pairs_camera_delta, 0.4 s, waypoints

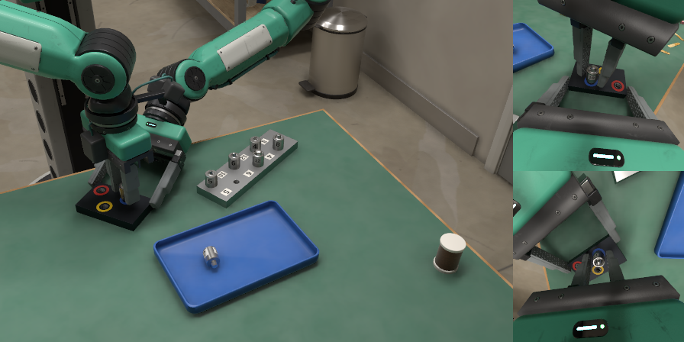R -196 27 855, -2 78 62, 66 48 -58, 28. L -202 28 883, -37 85 -39, -92 -27 29, 100. Camera 594, 2 -78 -62

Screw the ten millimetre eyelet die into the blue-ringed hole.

R: position x=+0 y=-1 z=+0 rotation rx=+0.0 ry=-0.3 rz=-0.3 grip=-28 | L: position x=+0 y=+0 z=+0 rotation rx=+0.2 ry=+0.4 rz=+0.2 grip=-10
